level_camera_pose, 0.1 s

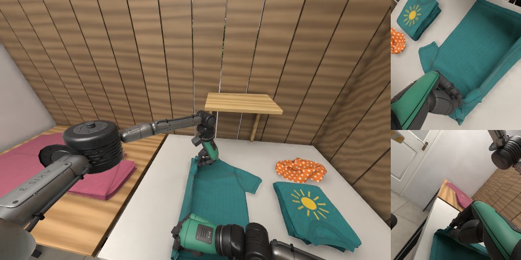R -55 484 138, -48 87 13, -84 -50 23, 0, tips 15 39 125, 22 53 127, 1 53 127, -12 47 122, -28 49 109. L 17 446 419, -49 85 19, -79 -52 31, 0, tips 15 -40 125, 22 -51 126, 5 -50 125, -12 -47 121, -28 -49 109. Base. Camera 1342, -1 54 84, 100 2 0
R486621285452587513416450523000t500500500i500500500m500500500r500500500l500500500 L504611355451585519421448531000t500500500i500500500m500500500r500500500l500500500 B500500500

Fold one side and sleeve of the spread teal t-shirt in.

R489622284445581518423442527000t505542476i497475488m504487493l500501500 L510615354446580527429440536000t506461478i497523488m500510494
